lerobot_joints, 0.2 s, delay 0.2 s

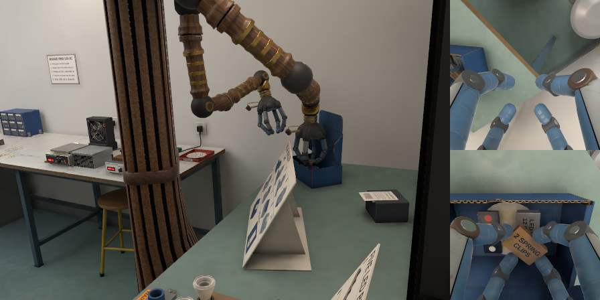R joints 7 48 -92 70 51 -76 15, 586 117 79, -1 -1 -100, 58 82 -1, 55, tips 0 -37 178, 28 0 176, -1 37 178, -29 0 176. L joints 86 -5 -50 111 19 -110 -66, 487 385 167, 16 -32 -93, -78 53 -32, 49, tips 0 35 179, 34 0 179, 0 -34 179, -35 0 179. Torso joints 616. Base. Camera 36 -1544 629, 9 96 -27, 99 -11 -5
{"right_j1.pos": 6.7, "right_j2.pos": 48.3, "right_j3.pos": -92.2, "right_j4.pos": 69.9, "right_j5.pos": 50.6, "right_j6.pos": -75.6, "right_j7.pos": 14.6, "right_grip.pos": 28, "right_thumb_x.pos": 0.0, "right_thumb_y.pos": -37.3, "right_thumb_z.pos": 178.3, "right_index_x.pos": 28.4, "right_index_y.pos": 0.0, "right_index_z.pos": 175.8, "right_middle_x.pos": -0.6, "right_middle_y.pos": 37.4, "right_middle_z.pos": 178.4, "right_ring_x.pos": -29.2, "right_ring_y.pos": -0.3, "right_ring_z.pos": 175.8, "left_j1.pos": 86.4, "left_j2.pos": -4.5, "left_j3.pos": -50.4, "left_j4.pos": 110.8, "left_j5.pos": 18.5, "left_j6.pos": -110.1, "left_j7.pos": -65.7, "left_grip.pos": 25, "left_thumb_x.pos": 0.0, "left_thumb_y.pos": 34.9, "left_thumb_z.pos": 178.8, "left_index_x.pos": 34.1, "left_index_y.pos": 0.2, "left_index_z.pos": 179.0, "left_middle_x.pos": -0.3, "left_middle_y.pos": -34.0, "left_middle_z.pos": 178.9, "left_ring_x.pos": -34.7, "left_ring_y.pos": -0.1, "left_ring_z.pos": 179.1, "t1.pos": 615.7, "forward.pos": 0.0, "left.pos": 0.0, "turn_left.pos": 0.0}

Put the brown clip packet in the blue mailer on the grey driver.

{"right_j1.pos": 5.7, "right_j2.pos": 47.1, "right_j3.pos": -92.1, "right_j4.pos": 66.8, "right_j5.pos": 49.7, "right_j6.pos": -72.9, "right_j7.pos": 13.4, "right_grip.pos": 21, "right_thumb_x.pos": 0.0, "right_thumb_y.pos": -31.6, "right_thumb_z.pos": 176.3, "right_index_x.pos": 27.1, "right_index_y.pos": -0.8, "right_index_z.pos": 175.5, "right_middle_x.pos": -0.3, "right_middle_y.pos": 29.4, "right_middle_z.pos": 175.7, "right_ring_x.pos": -28.8, "right_ring_y.pos": -0.3, "right_ring_z.pos": 175.3, "left_j1.pos": 86.5, "left_j2.pos": -4.4, "left_j3.pos": -50.4, "left_j4.pos": 110.7, "left_j5.pos": 18.6, "left_j6.pos": -110.0, "left_j7.pos": -65.7, "left_grip.pos": 25, "left_thumb_x.pos": 0.0, "left_thumb_y.pos": 35.0, "left_thumb_z.pos": 178.9, "left_index_x.pos": 34.5, "left_index_y.pos": 0.2, "left_index_z.pos": 179.2, "left_middle_x.pos": -0.3, "left_middle_y.pos": -34.4, "left_middle_z.pos": 179.1, "left_ring_x.pos": -34.5, "left_ring_y.pos": -0.1, "left_ring_z.pos": 179.4, "t1.pos": 615.7, "forward.pos": 0.1, "left.pos": 0.0, "turn_left.pos": 0.0}
